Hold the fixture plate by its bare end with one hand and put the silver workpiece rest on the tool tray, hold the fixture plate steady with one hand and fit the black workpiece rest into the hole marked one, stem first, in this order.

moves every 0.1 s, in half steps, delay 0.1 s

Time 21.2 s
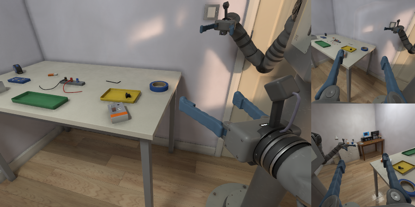C530 R568526460443507418418499557124e663580499 L531549336474507596596505526124e624577282

hold
L498502502500498496500
L494502506502498492500
L487506515501494482500
L477510523503490472500
L471514529502488462500
L467516533502486458500
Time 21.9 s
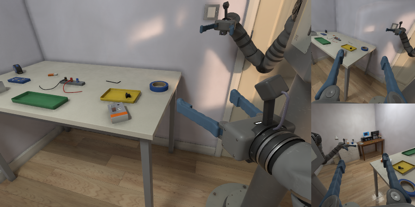C530 R568526460443507418418499557124e663580499 L528550339471509595595493530124e623578283

L465516535502484454500
L463516536504484454500
L463516536504484454500
L463516536504484454500e468508507
L465516535504482454500e466508507
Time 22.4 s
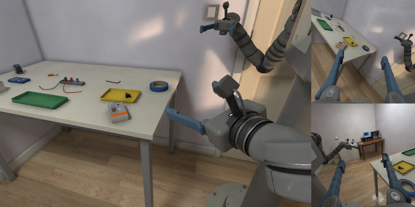C530 R568526460443507418418499557124e663580499 L521554346466517592584462538124e618579283

L466516537504482454500e464508508
L464518538504482454500e462506506
L464518538502482454500e456504506
L464518538502482454500
L464516538504482456500
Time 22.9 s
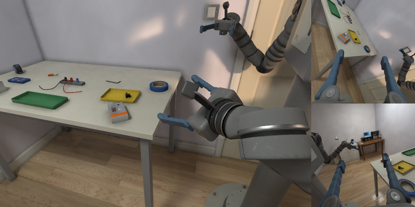C530 R568526460443507418418499557124e663580499 L513557354462527589562436546124e609581284

L464516538504482456500
L464518538504480456500
L464518538504480454500
L464518538504480454500
L464518538504480456500
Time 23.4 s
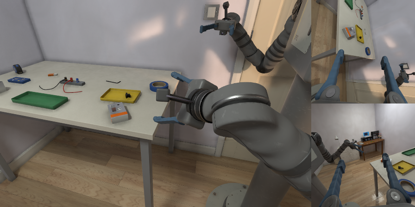C530 R568526460443507418418499557124e663580499 L506561362461537584531419550124e598581287

L464518540502480456500
L462518540502478456500
L462518540502478456500e437500531
L462518540504478456500
L462520540504478458500
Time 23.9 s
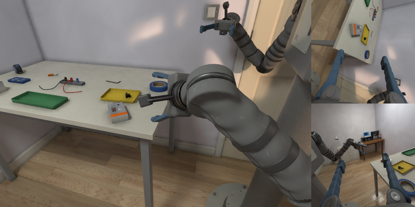C530 R568526460443507418418499557124e663580499 L498565370463547580496413550124e585581292

L462518542502476458500
L460520542502476458500
L460518544502474458500
L460520544502474458500
L460518544500474458500e439484537
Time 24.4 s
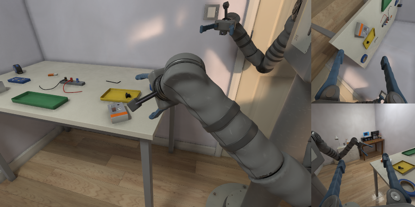C530 R568526460443507418418499557124e663580499 L489569379466556575462419544124e572579300

L460520544500474460495e437474523
L458520544500472460500e434464511
L458520544500470462491e434456505
L456520544498470462500e432454507
L456522546498468462489e432452513
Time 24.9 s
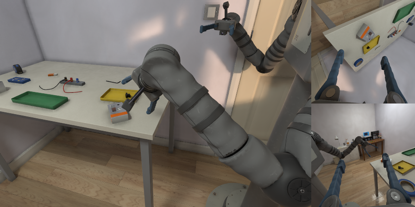C530 R568526460443507418418499557124e663580499 L482573388469565570435432534123e561574303

L454522546496468464500e433450519
L456522548494466464497e433448525
L454520546493466466500e433446531
L452522548493464468497e433444537
L452522548491462470500e436440545
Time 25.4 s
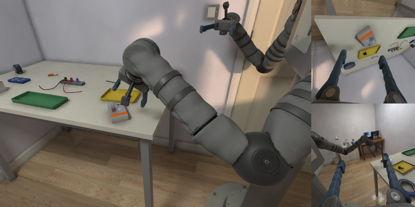C530 R568526460443507418418499557124e663580499 L471578398473576560411456516106e544561309

L452522550491462470497e438438551
L452522548489462470500e438436559
L452522548489462470500e443432566
L454522548489462470500e445430576
L452522548489462472495e449428584
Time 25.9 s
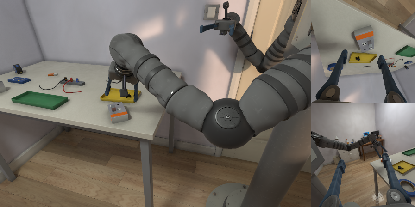C530 R568526460443507418418499557124e663580499 L461583409477585547403478492103e531547322

L452522548489464472500e458430598
L452520548489464472500e465428612
L458526544489466474500e477436615
L464536538491470478500
L477542525493480486500
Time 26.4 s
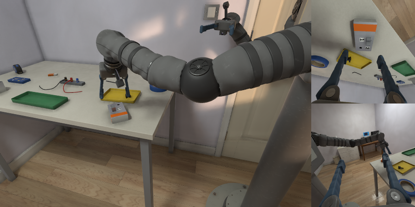C530 R568526460443507418418499557124e663580499 L451588419485593535405496469098e524534344

L489540512496488492497
L496530504498496498497
hold
hold
hold
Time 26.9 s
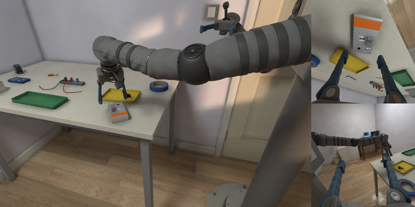C530 R568526460443507418418499557124e663580499 L449595421487594532407500462095e525533351

hold
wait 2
L504512502500500500494
L508524504500500500493
L508544504
L504552504
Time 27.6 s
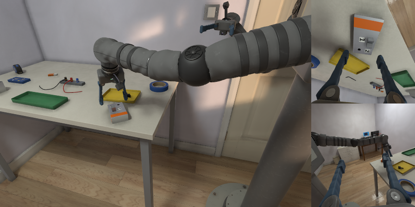C530 R568526460443507418418499557124e663580499 L450597421487594532407500462088e525535351

L502550502
L500538500
L500522500
hold
hold
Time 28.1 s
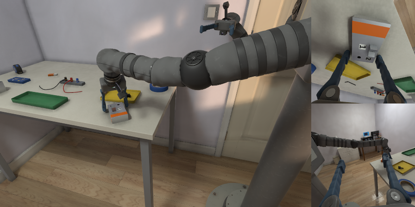C530 R568526460443507418418499557124e663580499 L450605422487594532407500462088e527537353

L500500500500500500460
L500500500500500500460
L500500500500500500460
hold
L500500500500500500460
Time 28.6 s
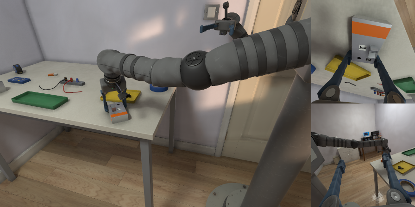C530 R568526460443507418418499557124e663580499 L450605422487594532407500462070e527537353

L500500500500500500490
L500500500500500500490
L500500500500500500490
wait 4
L506500500500506500500
L512500501500512500500
L524498505500524500500
L532498507500534500500
L540498506500542500500
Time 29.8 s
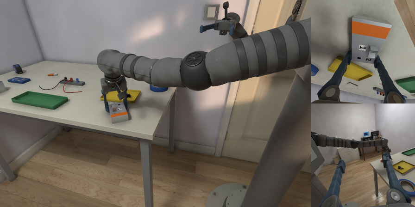C530 R568526460443507418418499557124e663580499 L453605422490594533404500470069e527538352

L544498504500546500500
L548498502500548500500
L548498502500550500500
L548498500500550500500
L548500500500548500500
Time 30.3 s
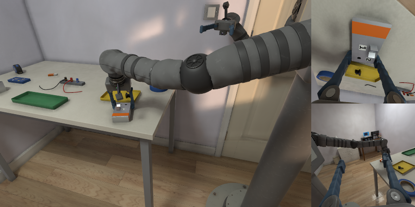C530 R568526460443507418418499557124e663580499 L462605423501594534400500504069e526538349

L548500498500548500500
L546498496500548500500
L546500496500550500500
L546500494500550500500
L546500492502550500500
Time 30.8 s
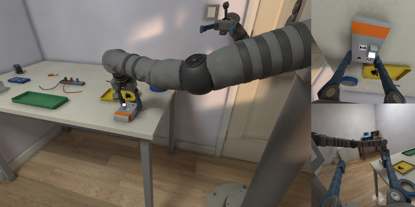C530 R568526460443507418418499557124e663580499 L472605423512594531407500538069e526537347

L546498490500550498500
L544498490500548498500
L544498490500548500500
L544498488500548500500
L541498486500548500500
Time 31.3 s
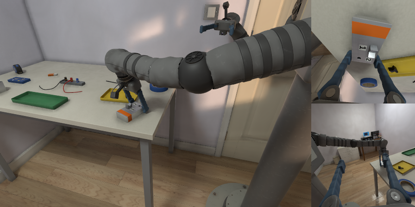C530 R568526460443507418418499557124e663580499 L481605421523594525426500568070e525536346

L539498486500550500500
R498500498 L539498484500550498500
R492502488498498494500 L537498484500550498500
R483502473496496488500 L535498483502550498500
R466504445493494478500 L535498483500550498500
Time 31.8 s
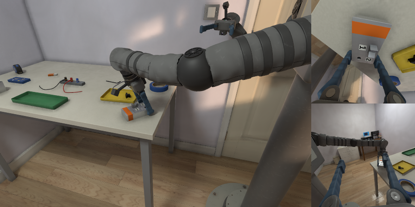C530 R567526459444507417417501556124e661580499 L489605418530594515455500589069e524534345

R451508420491492468500e428496503 L533498483500548500500
R440510400488490460500e406496498 L531498483500548500500
R435512391488488456500e394494490 L529498481500548500500
R435516383490488452500e387492485 L527498481500548500500
R437518379492490452500e385490477 L525500481500548500500
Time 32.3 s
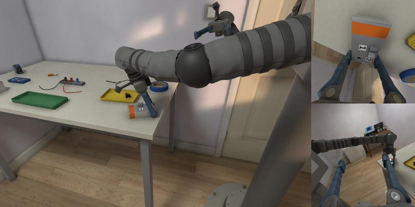C530 R556528441453514413417525549124e643579499 L496605414534594504488500599070e523531345

R439522374496492452500e387488469 L523500483500544500500
R443524372498494452500e388484461 L519502485500536500500
R449528370502494452500e390480457 L513502487500528500500
R455532370506496452500e394476452 L510502492500520500500
R461540370512498453500e398472450
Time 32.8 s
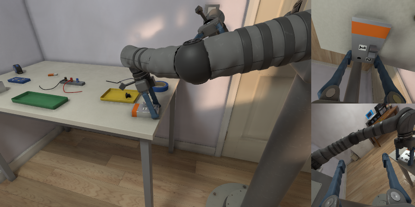C530 R544533415466526410428554543124e620575491 L500605411534594495515500599070e523529345

R468548369518500455500e402468448 L504502496500506498522
R473556375524504457500e410466448
R475566385528510461500e416464447
R476574399533514465500e426464451
R476582415535518471500e434464455
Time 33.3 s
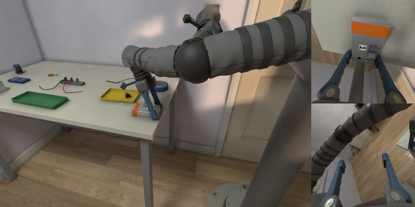C530 R537544389476548416448567553124e601568480 L500606410534594493519500598092e523529346

R477586433539522474500e441460466
R476590449539524480500e443450482 L500496500
R473590469539526484500e444436500 L500484500
R469588485540528490500e446426510 L498466502500500502484
R464582506540530494500e447420514 L484440509502500504500
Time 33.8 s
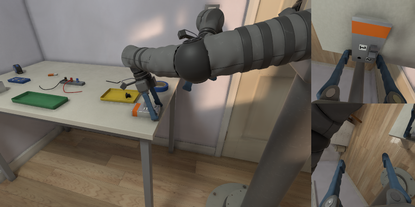C530 R532562377474572436469556577124e589558476 L500604410534594493519500598092e522528345

R457574520538532500493e451416514 L469422517502500506460
R448566538538534506500e455414516 L449422526502500510460
R442558552536534510486e459412514 L439436533503500512460
R437548565535534515500e463410516 L445458528501500512478
R431540575533532517486e467408513 L461472522
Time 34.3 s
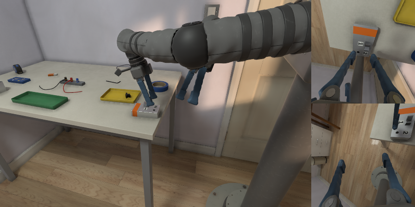C530 R522577383461585466488532594110e580540479 L492590414528596495519500598042e521519351

R429534583531532521500e468404511 L476486511500500506500
R428530591531532521494e470400505
R428528593531532523500e472396495
R428526591529532523497e471400481
R439534579525526521500e475418469
